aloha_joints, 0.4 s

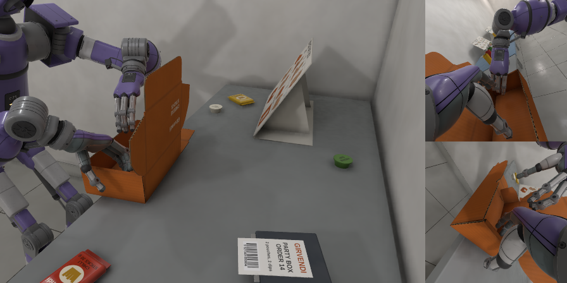R joints 74 38 -31 98 71 -72 -69, 599 -150 909, 56 -2 -83, -2 100 -4, 67, tips 15 8 124, 22 97 123, 4 84 125, -12 85 122. L joints 93 32 -52 105 73 -65 -4, 540 -12 980, 14 -20 -97, -42 87 -25, 95, tips 15 9 124, 21 -101 126, 4 -102 125, -13 -103 122. Torso joints 374. Base. Camera 1082 -598 1336, -39 79 -47, 90 44 0
[1.623, 0.565, -0.906, 1.834, 1.268, -1.134, -0.068, 0.99, 0.015, 0.009, 0.124, 0.021, -0.101, 0.126, 0.004, -0.102, 0.125, -0.013, -0.103, 0.122, 1.295, 0.668, -0.536, 1.718, 1.240, -1.259, -1.203, 0.70, 0.015, 0.008, 0.124, 0.022, 0.097, 0.123, 0.004, 0.084, 0.125, -0.012, 0.085, 0.122, 0.374, 0.000, 0.000, 0.000]

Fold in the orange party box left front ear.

[1.529, 0.791, -0.845, 2.152, 1.201, -1.185, 0.190, 0.99, 0.015, 0.009, 0.124, 0.021, -0.103, 0.125, 0.004, -0.102, 0.126, -0.013, -0.103, 0.122, 1.354, 0.649, -0.498, 1.738, 1.256, -1.352, -0.859, 0.63, 0.015, 0.009, 0.124, 0.021, 0.084, 0.125, 0.004, 0.084, 0.125, -0.012, 0.085, 0.122, 0.374, 0.000, 0.000, 0.000]
